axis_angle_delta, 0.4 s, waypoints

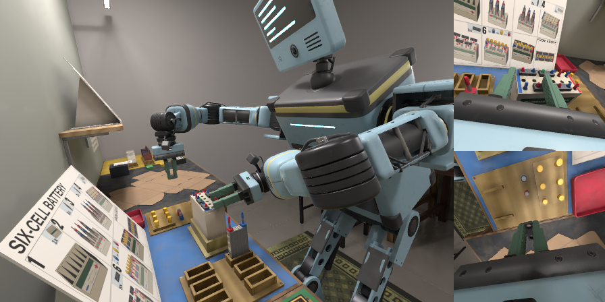R 534 -336 154, 0 1 -100, 100 -1 0, 13. L 473 -53 144, 94 -25 -22, -25 -97 3, 50. Base. Camera 675 485 408, -41 -88 -22, -89 44 -10

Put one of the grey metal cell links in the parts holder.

right position: 0.6 -2.9 -9.0; rotation: -0.95 -0.15 0.29 0.1; gripper: 0.0
left position: 0.0 0.1 -1.3; rotation: 0.77 0.64 -0.07 3.4; gripper: 5.0
base: 0.0 0.0 0.0
